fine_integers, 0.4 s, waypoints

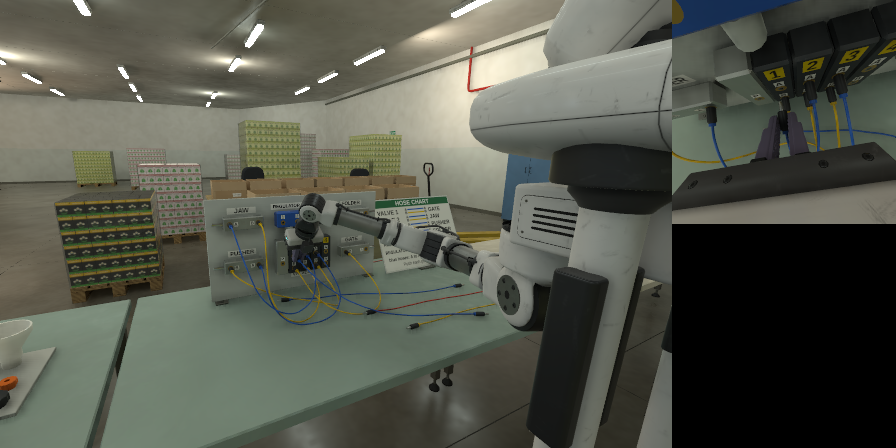R 912 161 148, 57 0 -82, 1 -100 0, 13. Base. Camera -26 490 475, 87 -44 -21, -44 -90 1
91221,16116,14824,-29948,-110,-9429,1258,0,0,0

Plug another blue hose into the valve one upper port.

92877,15837,14762,-29840,-81,-9568,0,-5,-1,1
